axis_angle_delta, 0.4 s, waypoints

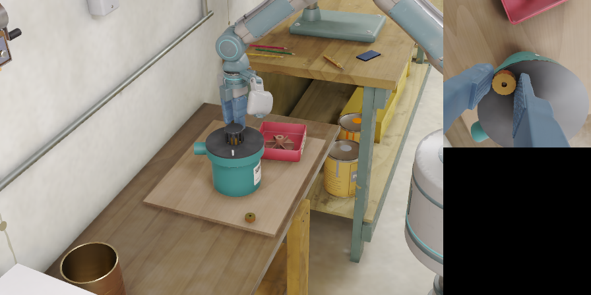R 638 98 170, -1 0 -100, -91 42 1, 30. Base. Camera -58 1294 1017, 45 -70 -55, -86 -50 -6

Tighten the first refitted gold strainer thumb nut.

position: 0.1 -1.2 0.0; rotation: 0.01 0.00 1.00 46.7
base: 0.0 0.0 0.0
